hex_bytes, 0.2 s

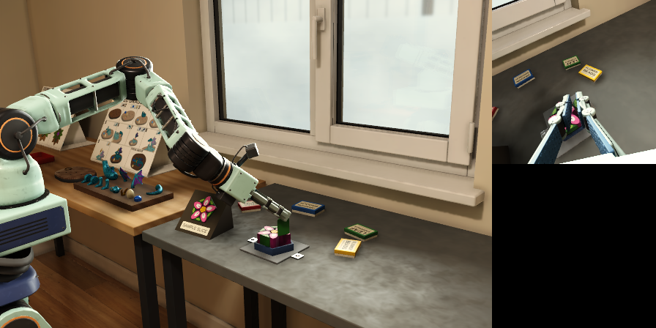R 63 431 1128, 69 64 35, 45 0 -89, 12. Base. Camera 1343, -1 27 96, 100 4 0

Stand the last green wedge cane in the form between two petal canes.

7F87F180981D7F47E3FFF800800800
